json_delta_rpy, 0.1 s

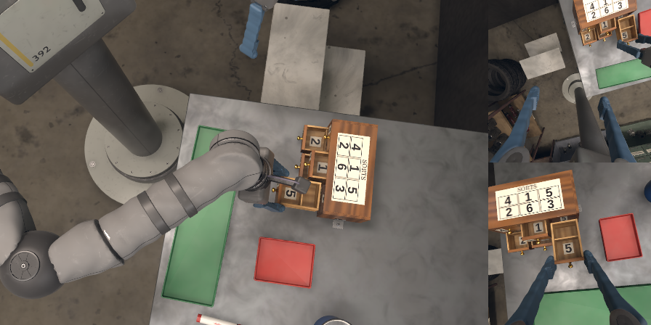R 562 112 933, 28 22 -93, 61 -79 0, 59. L 347 284 1139, 0 0 -100, 19 -98 0, 124. Camera 610 -40 1860, -15 15 -98, 69 72 0

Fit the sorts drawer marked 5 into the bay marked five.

{"right": {"grip": 0.39}}
